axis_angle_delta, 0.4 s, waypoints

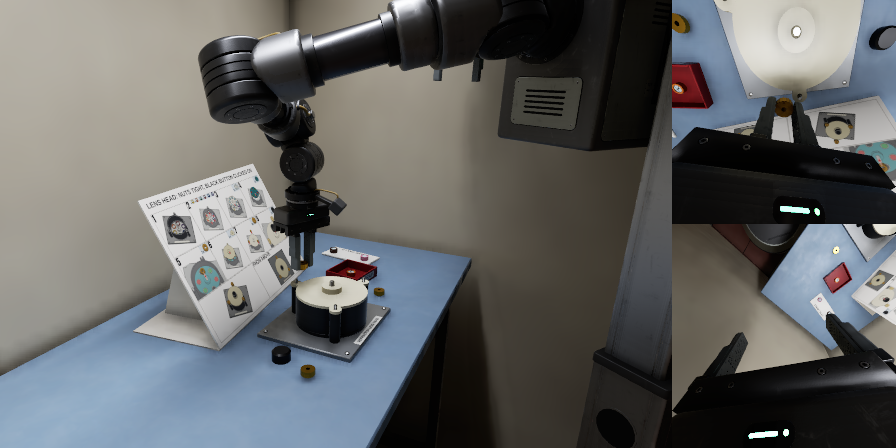R 456 -21 488, 0 0 -100, 0 100 0, 110. L 387 417 113, 0 0 -100, -27 96 0, 23. Base. Camera -454 808 479, 84 -47 -29, -48 -88 2

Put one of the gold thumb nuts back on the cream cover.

right position: 0.1 -0.1 0.0; rotation: 0.67 -0.53 0.51 0.1
left position: -1.4 1.9 -1.2; rotation: 0.00 -0.01 1.00 12.6; gripper: 0.0
base: 0.0 0.0 -0.1
